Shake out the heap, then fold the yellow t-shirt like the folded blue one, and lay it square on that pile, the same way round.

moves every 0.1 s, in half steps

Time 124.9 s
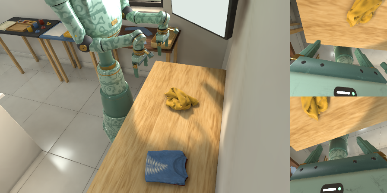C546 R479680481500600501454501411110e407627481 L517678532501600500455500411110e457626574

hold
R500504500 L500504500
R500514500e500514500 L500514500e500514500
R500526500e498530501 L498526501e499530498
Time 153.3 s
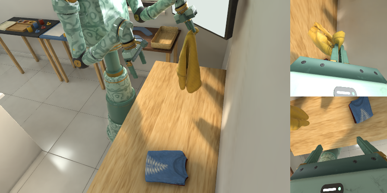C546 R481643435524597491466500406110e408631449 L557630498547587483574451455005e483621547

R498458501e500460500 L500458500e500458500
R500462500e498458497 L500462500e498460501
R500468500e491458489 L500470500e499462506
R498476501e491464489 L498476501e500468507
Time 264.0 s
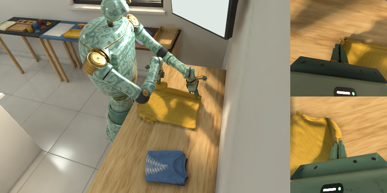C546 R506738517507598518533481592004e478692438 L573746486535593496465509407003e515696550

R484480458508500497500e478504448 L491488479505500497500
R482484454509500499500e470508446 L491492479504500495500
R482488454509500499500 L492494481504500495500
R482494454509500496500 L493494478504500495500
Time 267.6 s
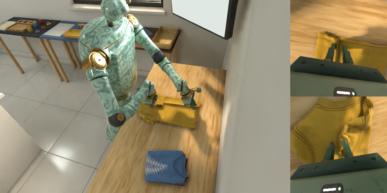C546 R492751474508597522533477591026e445695403 L565751462546589493466510407024e509692531

R494500473 L491498482
R495500477 L494498487500500500503
R496494483498502501500 L495494492497500502500
R498486487497504502503 L493486497495500503500e509502511
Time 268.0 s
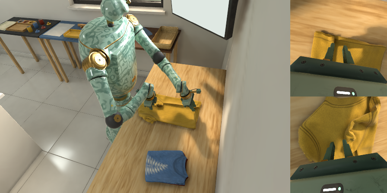C546 R491750469508597521534477591026e442693400 L563751459545589492466509407027e508691529

R500478488497506502500 L491476501495500503500
R500468488497506502500 L489466502493500504504
R498460489495506503500 L486458504494500506500
R497454492495506503504 L484452505494500506500
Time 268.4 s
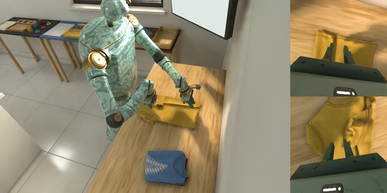C546 R490742466507598518539481590033e444689397 L561742460542590487465503406031e510693533

R498450494497506502500 L483446506494500506500
R499450496497506502500 L484448508495498503500
R499468498 L489466505
R500488500 L497488502501500502503
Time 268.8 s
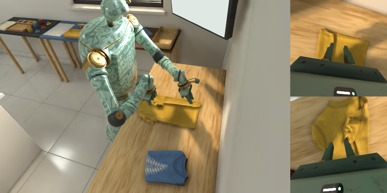C546 R490734466507599516542483589033e448684395 L558734461540590485466500406031e509695536

hold
R500500500 L500500500500500500500
hold
hold
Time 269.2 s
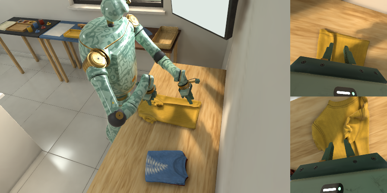C546 R490734466506599516542483589033e448684395 L558734461540591485465500406034e510695536

hold
R494504468494498502497
R490508437488496503495e468486476
R488510427487496502500
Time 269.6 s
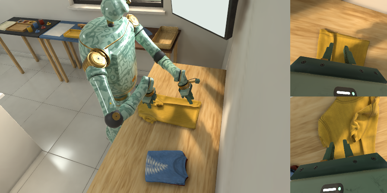C546 R489735459505599512541487591028e445683393 L558734461540591485465500406034e510695536

R487512429487496502500
R490514437485496503500
R492516443485496503496
R492516451485494503500
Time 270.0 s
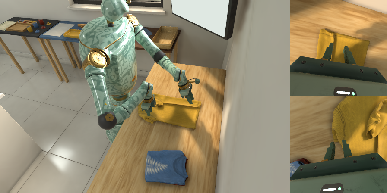C546 R487739443503600500537499593024e438679389 L558734461540591485465500406034e510695536

R493516459485496503500
R495518470485496503500
R499518479487496502500
R501522490
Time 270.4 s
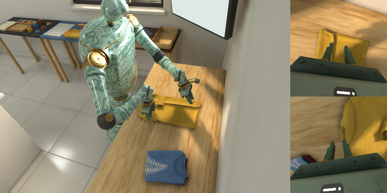C546 R486743437502600491534508594024e437679388 L558734461540591485465500406034e510695536

R501526497497500499497
R501532497
R499534498
R500534500
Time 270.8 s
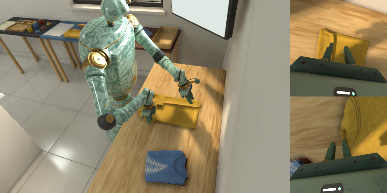C546 R486750437502599490534509593021e436682390 L558734461540591485465500406034e510695536

R500532500
R500524500
R500516500
R498508501
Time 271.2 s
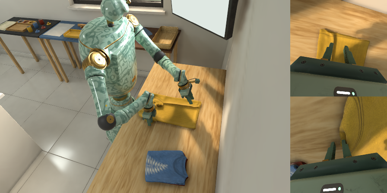C546 R487755437502599490534509593021e436685391 L558734461540591485465500406034e510695536

hold
R498502497
R497502495
R492502491
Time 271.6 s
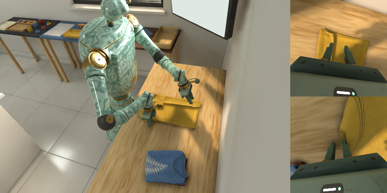C546 R486755436502599490534509594021e435685391 L558734461540591485465500406034e510695536

R490502488
R487500484
R485500481
R487502480
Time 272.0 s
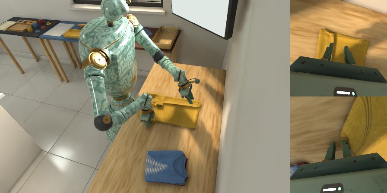C546 R484755433502599490534509594021e432683389 L558734461540591485465500406034e510695536

R488502482
R486500483
R488500486
R492502488
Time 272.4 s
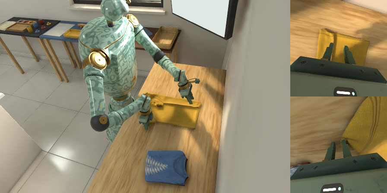C546 R482755430502599490534509594021e429681387 L558734461540591485465500406034e510695536

R495500492498500501503
R497494495
R501488497
R505478497
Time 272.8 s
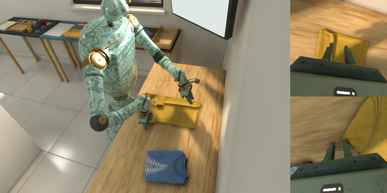C546 R481754428502599489534509593024e428680387 L558734461540591485465500406034e510695536

R506468498
R509458499
R511452498500500500503
R511450498
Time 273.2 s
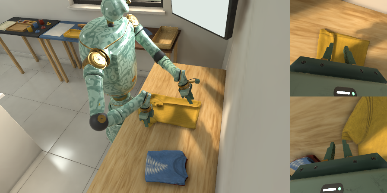C546 R483744428502599489534509593028e429676385 L558734461540591485465500406034e510695536

R509452496
R506468498
hold
hold
hold
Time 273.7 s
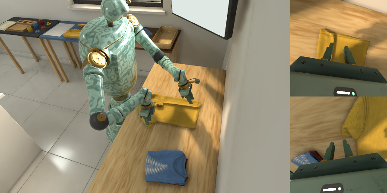C546 R484739427502599489534509593027e431673384 L558734461540591485465500406034e510695536

hold
hold
R514492500501500497500 L500496533501500504497e508512531
R528486503503500493503 L501492568498500508495e509524558
R535486506502498492500 L502492580498500511500e504526564
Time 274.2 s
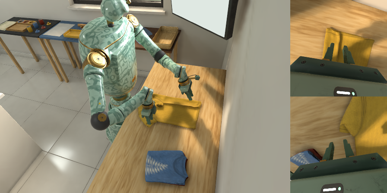C546 R489737428505599490534507594030e432673384 L558733470536592484465498406029e511697542

R537486505502500492500 L500492577499500510500
R539488505503500493500 L495494570499500510500
R540490507503500493500 L492496568500500512495
R542492506502500492500 L485496562500500512500
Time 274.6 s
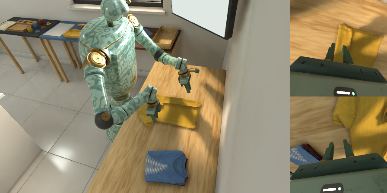C546 R496735429509599492534504594030e436674386 L557732484530594484465495406024e510702555

R543492508502500492503 L480496554499500510500
R543494508502498492500 L473498544499500510500
R546496508502498492500 L470500534500500512495
R549498509499500491500 L463502527502502511500
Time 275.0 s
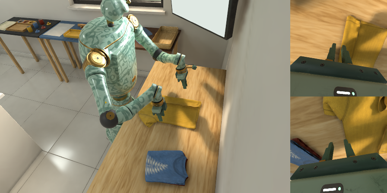C546 R507734430516599493534501594033e441676388 L551731494522596483466491407019e507706562

R549500509499500491500 L460502523502502511497
R551500509498500494500 L457502521504500509500
R551502509498500494503 L454504521505500511497
R554504510497500492500 L451504520505500511500
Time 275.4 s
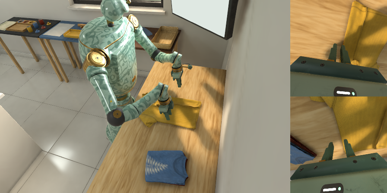C546 R519735432520598492534500594037e449678392 L542732499514598485466491407013e504708566

R558504512497500492500 L450506518504500509497e494506523
R559504514497500492500 L447508518504502509500e504498531
R562506515497500492500 L444510517504502509500e510494534
R563506516497500492500 L442510514504500509500e511492531
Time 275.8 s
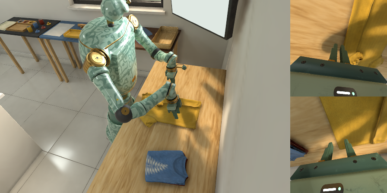C546 R532736435525596490534501594036e457681398 L530734503508599488465491407010e504708572

R565508515497500492500 L438512512503500512497e514488532
R568510516497500492503 L436512511503502512500
R569512517497500492500 L433514508505502511495
R570512519497500492500 L428514504504500509500
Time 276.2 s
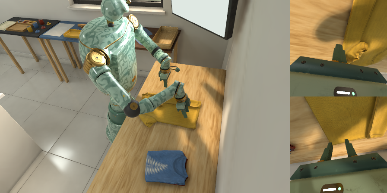C546 R547739439529595488534501594039e467682407 L516737505501600491465491407000e505707577

R566512517497500492500 L432514501502500511500
R541508512 L457508500
hold
L497500499
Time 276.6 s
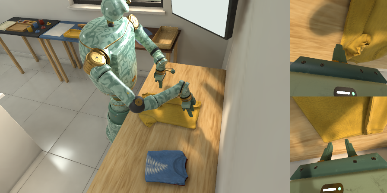C546 R554740441532594487534501594039e473682414 L509739505497600491466491406000e503708577

R499498498
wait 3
R500498500
hold
hold
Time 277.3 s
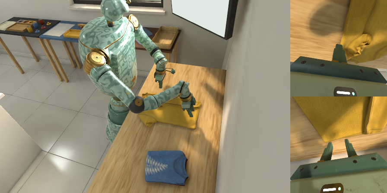C546 R555740441532594487534501594039e473682414 L509739505497600491466491407000e503708577

hold
B500496500
B500485500
B500473500
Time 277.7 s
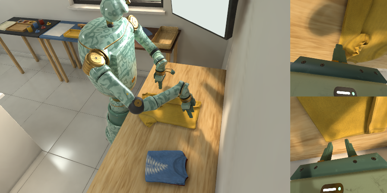C546 R553740437532594487534501594039e472682411 L507739501497600491466490407000e502708575

B500465500
B500465499
B500473500
B500487500
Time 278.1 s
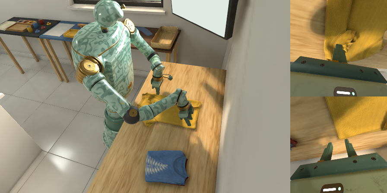C546 R549740424532594488534500594039e467682398 L503739488497600492466491407000e497708562

R502498506500500500500
hold
hold
hold
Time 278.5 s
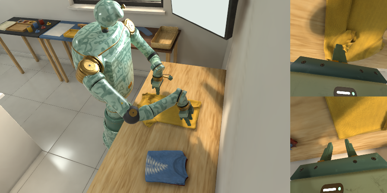C546 R549740424532594488534500594039e467682397 L503739488497600491466491407000e497708561

L493516504508500497500
L489532509516500495500e508496490
L487534506519500492500e519490485
R500500500501500502500 L488532503519500492500e517490479
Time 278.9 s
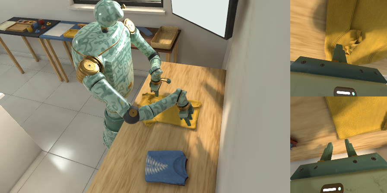C546 R549740424532594488534501594039e467682397 L500745489501600503466503406000e499708559

L488528500519500492500e519488474
L489522498517500494500e527482468
L491516497517500494500e534476464
L492512495517500494500e531474460
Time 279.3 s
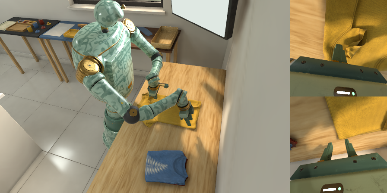C546 R549740424531594488534500594039e467682397 L499750489506599515466516407000e504704552

L493508490e517484467
R499500503501500502500 L492504484503500501500e501496476
R499500503 L491504479
L491502475
